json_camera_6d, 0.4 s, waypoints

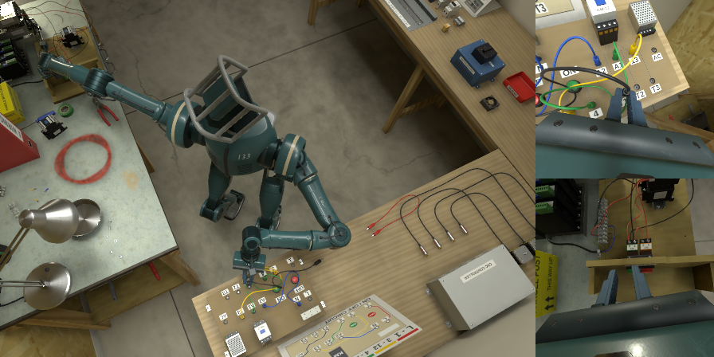R -905 -462 1649, -33 -10 94, 82 -53 23, 26. L -72 373 1389, -8 84 53, -99 -12 4, 11. Base. Camera 1532, 1 -40 -92
{"right": {"position": [-0.905, -0.462, 1.649], "rotation": [-0.473, -0.843, -0.256, 0.817, -0.529, 0.232], "gripper": 0.026}, "left": {"position": [-0.072, 0.373, 1.389], "rotation": [-0.100, 0.527, -0.844, -0.991, -0.124, 0.040], "gripper": 0.011}, "base": [0.000, 0.000, 0.000]}

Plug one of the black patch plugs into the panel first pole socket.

{"right": {"position": [-0.905, -0.462, 1.649], "rotation": [-0.473, -0.843, -0.257, 0.817, -0.529, 0.231], "gripper": 0.026}, "left": {"position": [-0.073, 0.382, 1.409], "rotation": [-0.100, 0.527, -0.844, -0.991, -0.124, 0.040], "gripper": 0.000}, "base": [0.000, 0.000, 0.000]}
